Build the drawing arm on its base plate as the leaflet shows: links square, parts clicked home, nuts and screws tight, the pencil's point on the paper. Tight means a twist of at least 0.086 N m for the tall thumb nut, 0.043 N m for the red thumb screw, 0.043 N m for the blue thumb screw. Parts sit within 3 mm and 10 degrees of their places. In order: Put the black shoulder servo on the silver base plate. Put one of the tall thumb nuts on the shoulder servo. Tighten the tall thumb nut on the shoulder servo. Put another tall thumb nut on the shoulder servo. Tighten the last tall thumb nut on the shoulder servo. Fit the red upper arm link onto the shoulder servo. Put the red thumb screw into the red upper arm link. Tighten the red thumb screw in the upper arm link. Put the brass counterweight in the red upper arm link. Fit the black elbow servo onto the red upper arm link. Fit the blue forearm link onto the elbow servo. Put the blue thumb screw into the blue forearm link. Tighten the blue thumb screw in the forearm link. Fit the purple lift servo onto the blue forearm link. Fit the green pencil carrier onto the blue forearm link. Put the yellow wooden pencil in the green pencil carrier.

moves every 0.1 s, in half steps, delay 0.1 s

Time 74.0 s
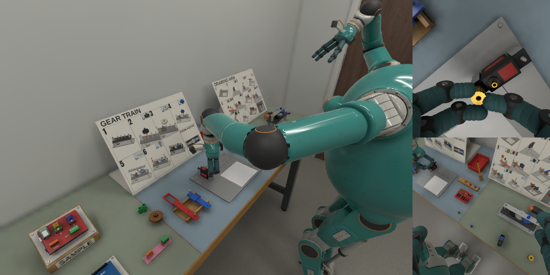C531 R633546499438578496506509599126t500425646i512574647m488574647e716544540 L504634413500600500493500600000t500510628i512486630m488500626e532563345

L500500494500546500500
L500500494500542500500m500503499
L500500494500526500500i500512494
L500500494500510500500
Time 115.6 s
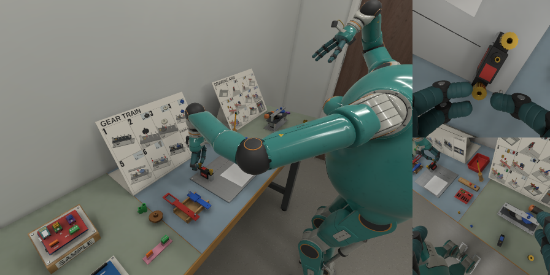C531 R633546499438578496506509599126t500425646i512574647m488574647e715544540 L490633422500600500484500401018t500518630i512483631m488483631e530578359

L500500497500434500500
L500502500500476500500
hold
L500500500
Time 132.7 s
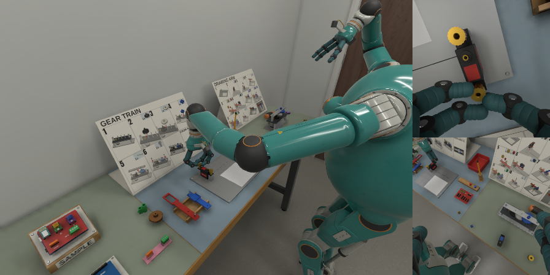C531 R633546499438578496506509599126t500425646i512574647m488574647e715544540 L490634423500600499413499451000t500510629i512485631m488500627e529577359

L507500501501570498500
L506500500498552499500
L504500498498520499500
hold
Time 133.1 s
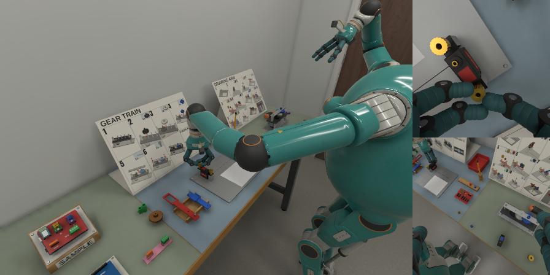C531 R633546499438578496506509599126t500425646i512574647m488574647e715544540 L491634423500600499401500483000t500510629i512485631m488500627e529576360

Lt500488493i500514493m500503498
L500500500500500500500
hold
hold
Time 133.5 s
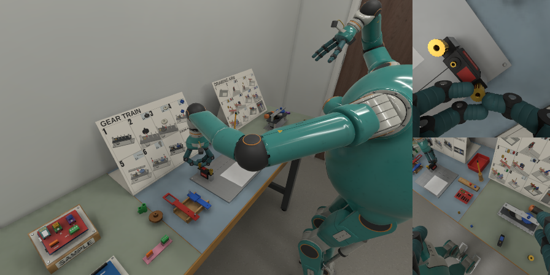C531 R633546499438578496506509599126t500425646i512574647m488574647e715544540 L491634423500600499401500484000t500509629i512484631m488500627e529576360

hold
L500500500
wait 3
Lt500489493
Lt500495497i500507497m500502499
Lt500501500i500501500m500499500
Lt500502500i500499500m500498500
Lt500503500i500497500m500497500
Lt500504500i500496500m500496500
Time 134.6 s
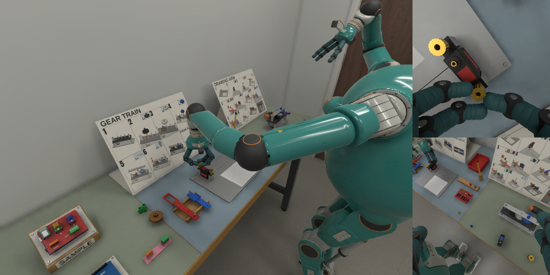C531 R633546499438578496506509599126t500425646i512574647m488574647e715544540 L491634424500600499401500484003t500511629i512483632m488499627e529576360

Lt500508500i500492500m500486502
Li500495499m500486502
Li500499499m500488503
Li500504499m500493502
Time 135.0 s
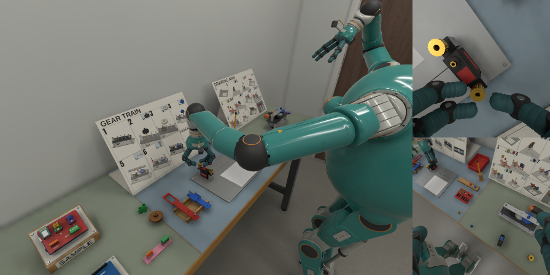C531 R633546499438578496506509599126t500425646i512574647m488574647e715544540 L491634424500600499401500484021t500519629i512477631m488485629e529576360

hold
hold
Li500502500
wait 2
L501482498
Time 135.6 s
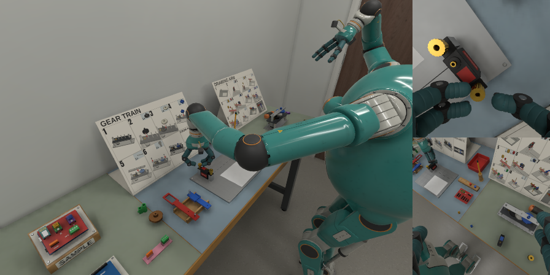C531 R633546499438578496506509599126t500425646i512574647m488574647e715544540 L491634424500600499401500484021t500520629i512481631m488482630e529576360

L504466498
L503472500
hold
L500500500
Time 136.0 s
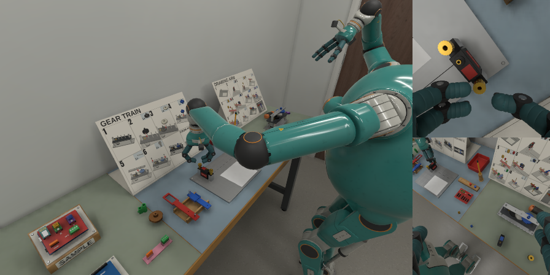C531 R633546499438578496506509599126t500425646i512574647m488574647e715544540 L491629423500600499401500484021t500520629i512481631m488482630e529574359

hold
hold
Lt500506506i500494506m500493506
Lt500521515i500477516m500476516
Lt500542517i500457517m500457517
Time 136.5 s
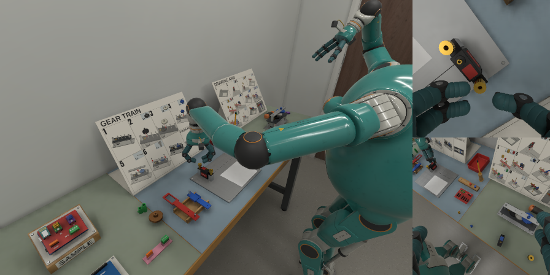C531 R633546499438578496506509599126t500425646i512574647m488574647e715544540 L491629423500600499401500484027t500523633i512478634m488479634e529574359

Lt500547510i500453509m500453509
Lt500532503i500467501m500467501
Lt500518498i500483498m500483498
Lt500507498
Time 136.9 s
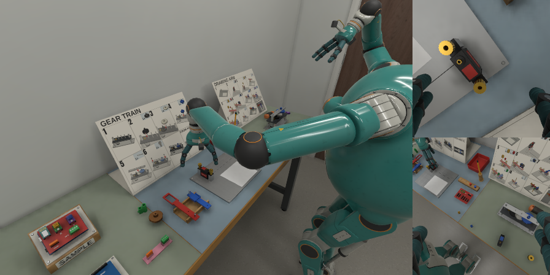C531 R633546499438578496506509599126t500425646i512574647m488574647e715544540 L491629423500600499401500484124t500570647i512430648m488430647e529574359

Li500498499
L500498497500502500500t500497499i500504500m500504500
L496496486500518500500t500488500i500512500m500512500
L494492473501538498500t500488500
L491490468501546498500t500490499i500510499m500510499
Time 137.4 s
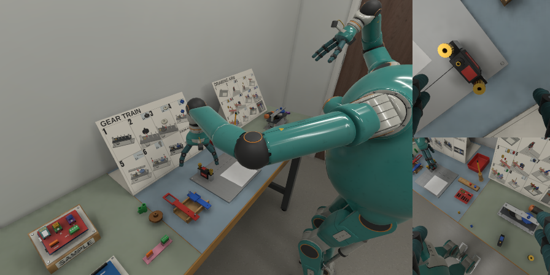C531 R633546499438578496506509599126t500425646i512574647m488574647e715544540 L491629422500600499401500490122t500570646i512431647m488431647e529573358

L492490467500546497500t500493499i500510499m500510499
L493490468500546497500t500495500i500510500m500511500
L493490468501546498500t500495500i500511500m500512500
L491490468500546500500t500494500i500512500m500513500
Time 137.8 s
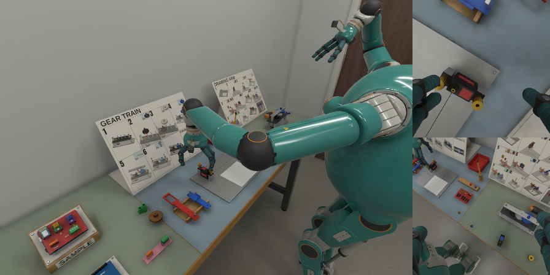C531 R633546499438578496506509599126t500425646i512574647m488574647e715544540 L489626415501600499403501525096t500558645i512445647m488445646e530570353

L491490468498546499500t500492500i500511500m500512500
L493492468498546499500t500492500i500512500m500512500
L492492467498546499500t500492500i500512500m500512500
L492494467500548497500t500492500i500512500m500512500
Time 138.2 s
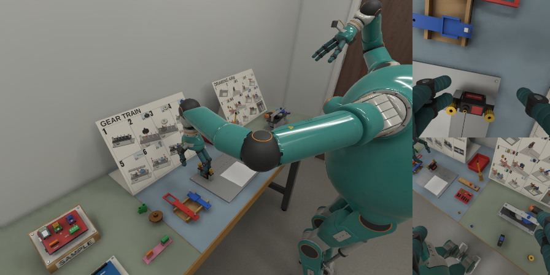C531 R633546499438578496506509599126t500425646i512574647m488574647e715544540 L487624408501600498418502557075t500551646i512458647m488459647e531568349

L492494467501548498500t500491500i500512500m500512500
L492496467500546500500t500491500i500511500m500510500
L492498467498546499500t500488500i500505500m500505500
L492500467498546499500t500488500i500505500m500503500
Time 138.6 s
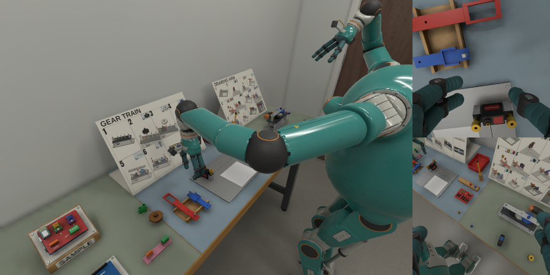C531 R633546499438578496506509599126t500425646i512574647m488574647e715544540 L486623400501600497443503582051t500540646i512472647m488473647e533565344

L490500465500546500500t500488500m500502500
L492502467500548500500t500498499i500505499m500504499
L492504467498546499500t500492498i500508498m500508498
L493506468498546499500t500497500i500501500m500501500
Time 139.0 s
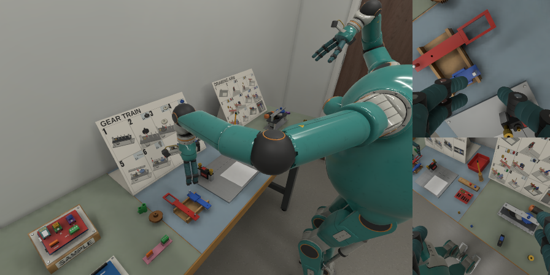C531 R633546499438578496506509599126t500425646i512574647m488574647e715544540 L483623392500600496480504598034t500529645i512478646m488477646e535562340

L493508468499546502500t500490498i500504499m500504499
L492508467499548502500t500500501i500496501m500496501
L493510465498548499500t500501501
L492510467498546499500
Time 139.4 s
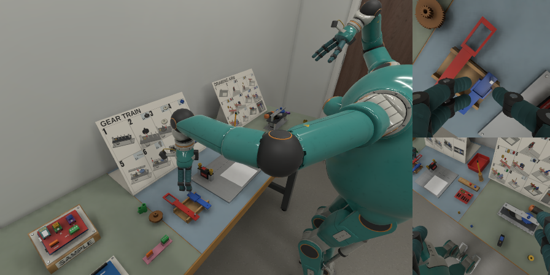C531 R633546499438578496506509599126t500425646i512574647m488574647e715544540 L482625385499600495516505599026t500522645i512480646m488479646e537561336

L493510468500546500500
L493510468500546500500
L493512468499546502500
L494516471499540502500
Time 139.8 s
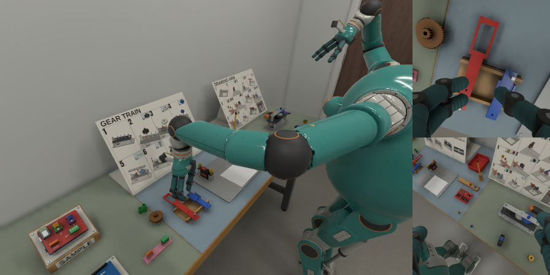C531 R633546499438578496506509599126t500425646i512574647m488574647e715544540 L480627378497600495545506589030t500524646i512477647m488477646e538559333

L494518476500532500500
L496512486500520500500
hold
hold
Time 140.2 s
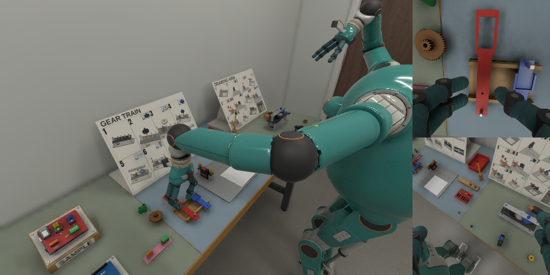C531 R633546499438578496506509599126t500425646i512574647m488574647e715544540 L479630373495600495565507575030t500524646i512477647m488477646e540559331

hold
L504514501500498500500
L504526501500496500500
L504530501
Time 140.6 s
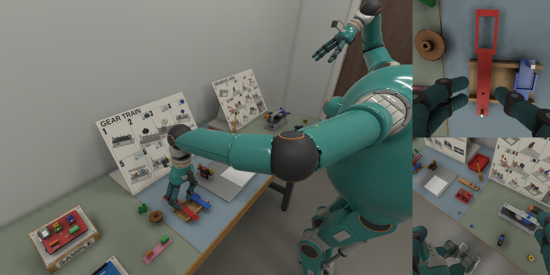C531 R633546499438578496506509599126t500425646i512574647m488574647e715544540 L479631373495600495565507576030t500524646i512477647m488477646e540559331

L503528500
L501528498
L500526500
L500516500
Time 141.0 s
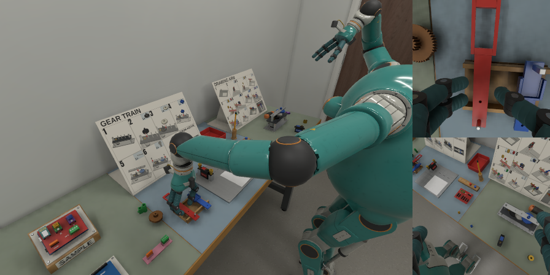C531 R633546499438578496506509599126t500425646i512574647m488574647e715544540 L480638373495600495564507576030t500524646i512477647m488477646e540562331

hold
hold
hold
Lt500495500i500505500m500504500
hold
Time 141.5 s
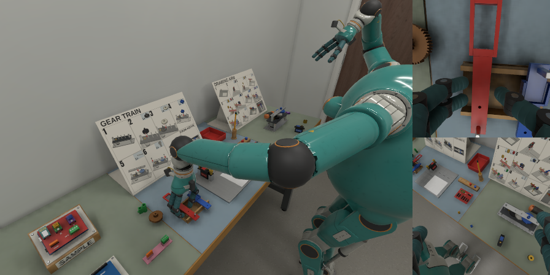C531 R633546499438578496506509599126t500425646i512574647m488574647e715544540 L480640373495600495564507576030t500524646i512477647m488477646e540563331

Lt500495500i500505500m500504500
Lt500495500i500505500m500504500
Lt500495500i500505500m500504500
Lt500495500i500505500m500504500
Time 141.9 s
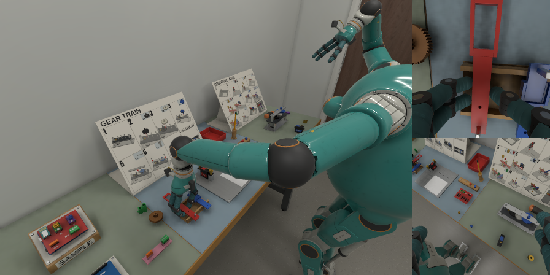C531 R633546499438578496506509599126t500425646i512574647m488574647e715544540 L480640373495600495564507576018t500517646i512483647m488482647e540563331

Lt500500499i500500499m500505500
Lt500496498i500503498m500502499
Lt500493497i500506498m500504498
Lt500491497
Lt500492498
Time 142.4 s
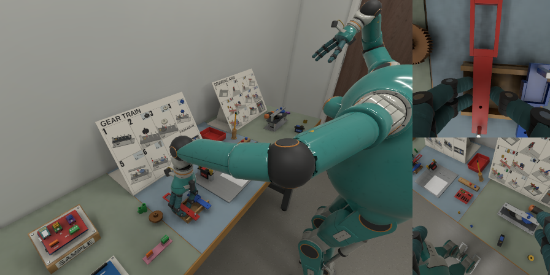C531 R633546499438578496506509599126t500425646i512574647m488574647e715544540 L480640373495600495564507576016t500517645i512484646m488483646e540563331

hold
hold
L500474500500504500500t500490496i500509497m500508498
L500448503500514500500t500485493i500513495m500512496
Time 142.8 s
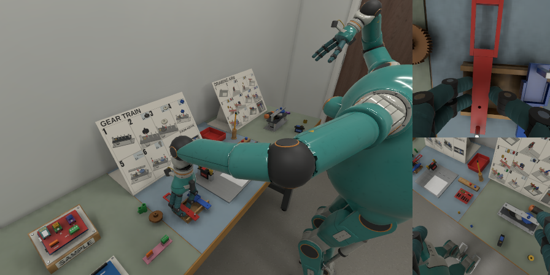C531 R633546499438578496506509599126t500425646i512574647m488574647e715544540 L480640373495600495564507576016t500516646i512483647m488483646e540563331

L506436518500534500500t500484493
L517440536498552499500i500514495m500512496
L525446551498560499500
L530456560501562498500
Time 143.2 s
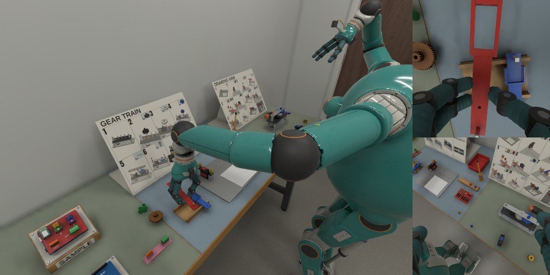C531 R633546499438578496506509599126t500425646i512574647m488574647e715544540 L482627377494600496581507559015t500515645i512484647m488483646e540557331

L533464566501564498500
L533472569500564497500
L535482570498562499500
L535492573500562500500
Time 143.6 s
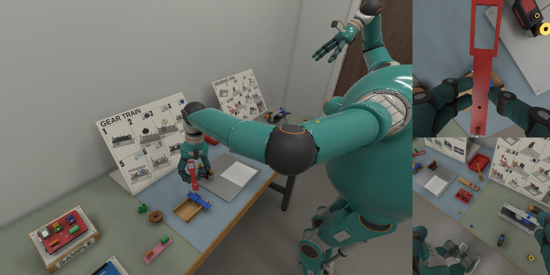C531 R633546499438578496506509599126t500425646i512574647m488574647e715544540 L490619393493600499599507508015t500515645i512484647m488484646e538558335

L535502573501562498500
L536512571501562498500
L533520569501560498500
L531526564500556500500
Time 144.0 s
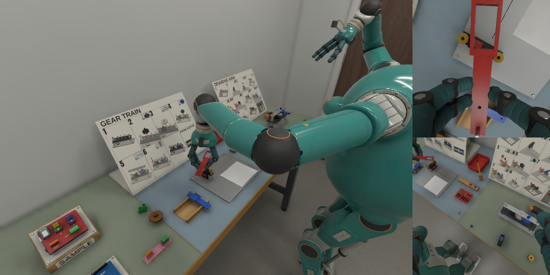C531 R633546499438578496506509599126t500425646i512574647m488574647e715544540 L496619407493600501594507467015t500515645i512484647m488484646e535562340

L525528548500542500500
L518528531501528498500
L508518515500514500500
L502506504500504500500
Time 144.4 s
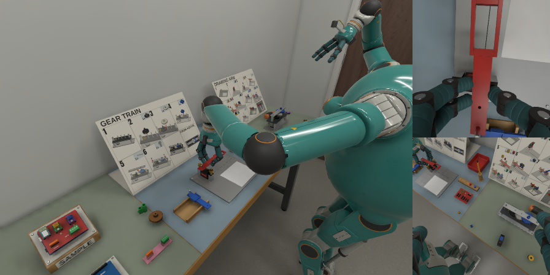C531 R633546499438578496506509599126t500425646i512574647m488574647e715544540 L502625418494600503578506438015t500515645i512484647m488484646e532568346

hold
hold
L500500500
L500504500502500501500
L501508498504500501500
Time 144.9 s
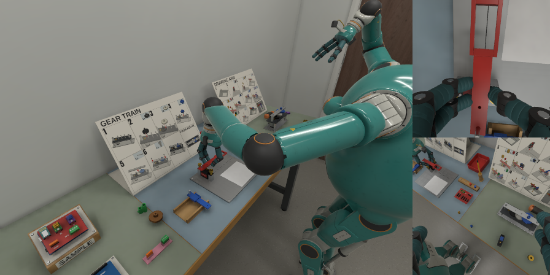C531 R633546499438578496506509599126t500425646i512574647m488574647e715544540 L502626419494600503577506437015t500515645i512484647m488484646e532568347

L501510498506500502500
L500510500506500502500
L500510500
L500510500
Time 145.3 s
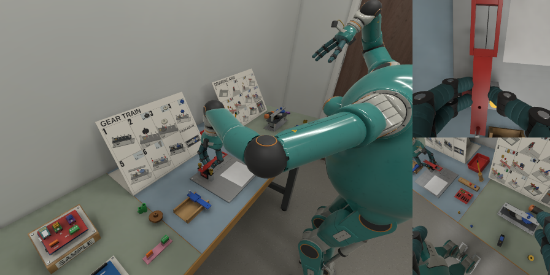C531 R633546499438578496506509599126t500425646i512574647m488574647e715544540 L502628419493600507577510437015t500515645i512484647m488484646e533569345

L500510500
L500510500
L500510500
L500510500
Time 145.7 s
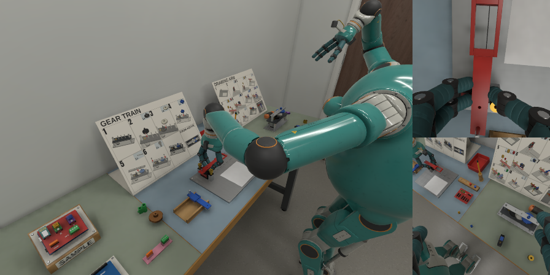C531 R633546499438578496506509599126t500425646i512574647m488574647e715544540 L502630419493599507577510437015t500515645i512484647m488484646e533570345

hold
L500498500
hold
hold
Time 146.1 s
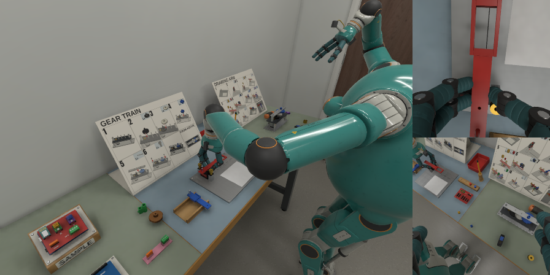C531 R633546499438578496506509599126t500425646i512574647m488574647e715544540 L502630419493599507577510437015t500515645i512484647m488484646e533570345

hold
hold
hold
L500502500t500490496i500509497m500508497
Lt500498499i500502499m500502499
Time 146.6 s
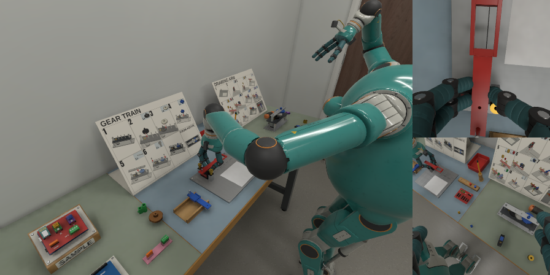C531 R633546499438578496506509599126t500425646i512574647m488574647e715544540 L502630419493599507577510437015t500516645i512484647m488484646e533570345

Lt500501500i500499500m500499500
Lt500502500i500498500m500498500
Lt500503500i500497500m500496500
Lt500504500i500496500m500496500
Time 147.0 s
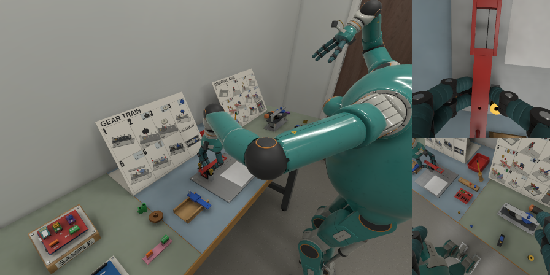C531 R633546499438578496506509599126t500425646i512574647m488574647e715544540 L502631419493599507577510437019t500518645i512482647m488482646e533570345

Lt500504500
Lm500499500
hold
hold
L500482500
